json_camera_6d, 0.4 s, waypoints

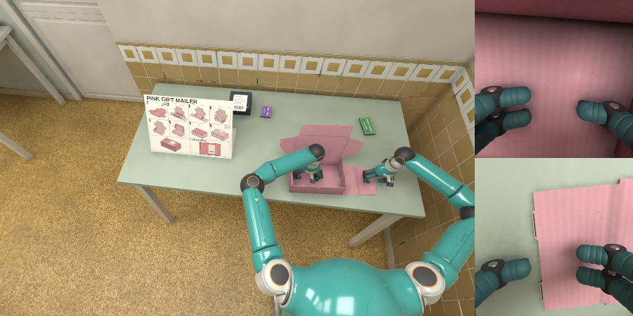R 634 108 1256, -10 50 86, -99 -11 -5, 40, tips 0 -29 129, 12 27 131, -12 28 131. L 328 99 1290, 4 52 86, -100 -2 6, 40, tips 0 29 129, 12 -28 130, -12 -28 130. Base. Camera 1174, -3 -51 -86
{"right": {"position": [0.634, 0.108, 1.256], "rotation": [-0.065, 0.859, -0.508, -0.993, -0.106, -0.052], "gripper": 0.040, "thumb": [0.000, -0.029, 0.129], "index": [0.012, 0.027, 0.131], "middle": [-0.012, 0.028, 0.131]}, "left": {"position": [0.328, 0.099, 1.290], "rotation": [-0.049, 0.856, -0.515, -0.998, -0.021, 0.060], "gripper": 0.040, "thumb": [0.000, 0.029, 0.129], "index": [0.012, -0.028, 0.130], "middle": [-0.012, -0.028, 0.130]}, "base": [0.000, 0.000, 0.000]}

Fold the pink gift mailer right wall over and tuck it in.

{"right": {"position": [0.633, 0.110, 1.262], "rotation": [-0.067, 0.858, -0.510, -0.993, -0.108, -0.051], "gripper": 0.040, "thumb": [0.000, -0.030, 0.129], "index": [0.012, 0.028, 0.131], "middle": [-0.012, 0.028, 0.131]}, "left": {"position": [0.328, 0.106, 1.301], "rotation": [-0.050, 0.847, -0.529, -0.998, -0.028, 0.049], "gripper": 0.053, "thumb": [0.000, 0.033, 0.131], "index": [0.012, -0.035, 0.133], "middle": [-0.012, -0.039, 0.135]}, "base": [0.000, 0.000, 0.000]}
